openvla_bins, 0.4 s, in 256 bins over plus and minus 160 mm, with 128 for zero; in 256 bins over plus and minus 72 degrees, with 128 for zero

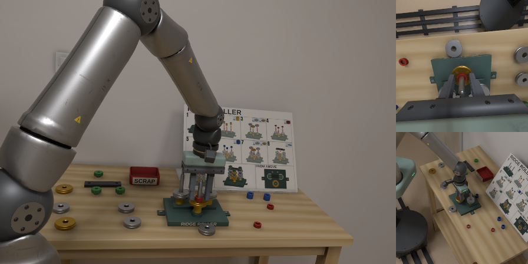R 4 175 945, -12 96 25, -97 -6 -22, 32. Base. Camera 1319, 12 -96 -25

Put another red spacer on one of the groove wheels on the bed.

141 78 115 128 128 128 92 128 128 128
